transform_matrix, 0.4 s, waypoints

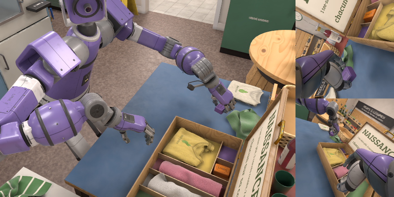R 398 -191 990, 8 7 -99, 81 57 11, 52, tips 15 13 124, 21 80 125, 4 81 126, -13 81 122. L 605 207 893, 6 39 -92, -95 31 7, 33, tips 16 -23 124, 21 -71 125, 4 -71 125, -13 -66 121. Base. Camera 694 -704 1699, -33 67 -66, 89 45 0
right matrix: -0.578 0.811 0.083 0.398 0.816 0.574 0.069 -0.191 0.008 0.108 -0.994 0.990; gripper: 0.052; thumb: 0.015 0.013 0.124; index: 0.021 0.080 0.125; middle: 0.004 0.081 0.126; ring: -0.013 0.081 0.122
left matrix: -0.315 -0.947 0.061 0.605 -0.865 0.313 0.393 0.207 -0.391 0.071 -0.918 0.893; gripper: 0.033; thumb: 0.016 -0.023 0.124; index: 0.021 -0.071 0.125; middle: 0.004 -0.071 0.125; ring: -0.013 -0.066 0.121
base: 0.000 0.000 0.000

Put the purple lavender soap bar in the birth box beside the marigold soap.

right matrix: -0.578 0.812 0.083 0.398 0.816 0.574 0.069 -0.191 0.008 0.108 -0.994 0.990
left matrix: -0.490 -0.860 0.142 0.609 -0.779 0.505 0.373 0.183 -0.392 0.072 -0.917 0.914; gripper: 0.018; thumb: 0.017 -0.046 0.118; index: 0.020 -0.058 0.123; middle: 0.004 -0.064 0.123; ring: -0.012 -0.064 0.120
